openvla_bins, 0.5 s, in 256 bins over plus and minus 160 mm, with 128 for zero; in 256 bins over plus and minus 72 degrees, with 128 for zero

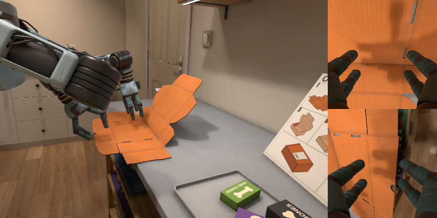R -237 70 778, 48 77 43, -81 58 -14, 53, tips 18 -35 131, 19 34 131, -19 35 131, -19 -35 131. L -123 13 933, 20 93 31, -34 -23 91, 75, tips 19 46 131, 19 -46 131, -19 -46 131, -19 46 131. Base. Camera 335, 3 -96 -28

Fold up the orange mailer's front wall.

128 128 128 128 128 128 120 128 128 128 128 128 128 128 128 128 128 128 128 129 130 128 129 128 128 172 128 128 128 128 128 128 128 128 128 128 128 128 128 128 128
